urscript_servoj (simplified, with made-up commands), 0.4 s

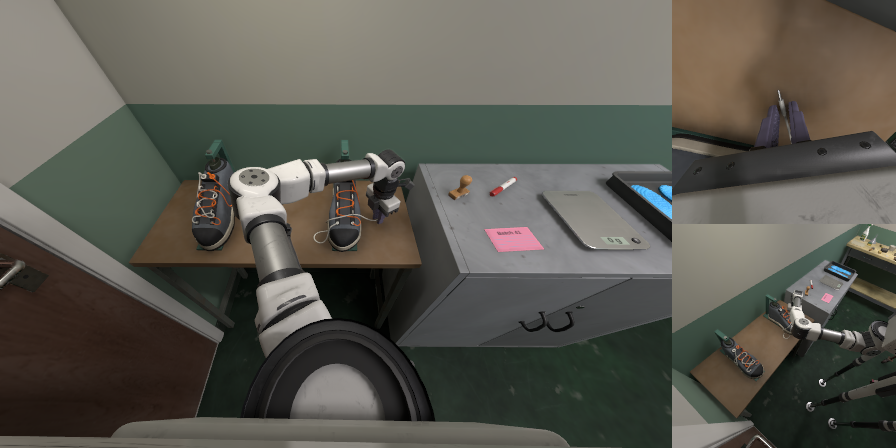R joints -32 92 101 95 90 79 -4, 761 -139 12, 1 -1 -100, -86 -52 -1, 15. Torso joints 618. Base. Camera 246 1 605, 63 1 -77, 1 -100 0
servoj([-0.5572, 1.5972, 1.7554, 1.6533, 1.5669, 1.3722, -0.0659])
rq_move(220)
set_torso([0.618])
set_base([0.000, 0.000, 0.0000])

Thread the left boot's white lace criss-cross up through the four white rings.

servoj([-0.5670, 1.6013, 1.7594, 1.6666, 1.5690, 1.3753, -0.0698])
rq_move(255)
set_base([0.000, 0.000, 0.0003])
